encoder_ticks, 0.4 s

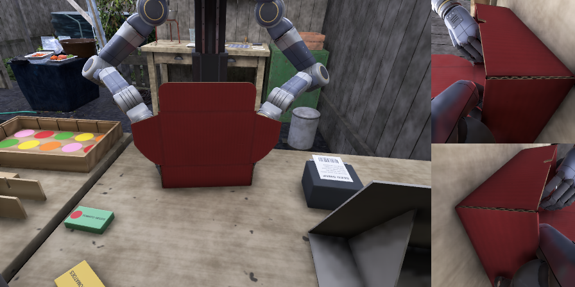R joints 75 44 -106 96 66 -35 -90, 493 -147 25, 68 -3 -73, -4 100 -7, 4, tips 11 38 123, 18 57 124, 4 57 124, -12 56 121, -27 57 109. L joints 71 40 -109 98 56 -26 -75, 489 79 40, 70 -6 -71, -2 99 -10, 35, tips 14 -22 124, 21 -73 125, 4 -70 125, -12 -70 122, -27 -71 110. Torso joints 586. Base. Camera 1078 -40 445, -87 6 -49, 5 100 2
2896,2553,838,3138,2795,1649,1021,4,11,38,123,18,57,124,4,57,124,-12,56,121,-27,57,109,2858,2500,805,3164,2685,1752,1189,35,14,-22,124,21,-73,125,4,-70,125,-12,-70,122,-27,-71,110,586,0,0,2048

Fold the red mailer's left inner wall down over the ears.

2901,2554,828,3127,2823,1667,977,0,15,70,106,19,39,116,4,49,121,-12,56,121,-27,57,109,2848,2501,813,3157,2686,1746,1191,10,17,-40,120,20,-62,123,4,-65,124,-12,-66,122,-27,-68,110,586,0,0,2048
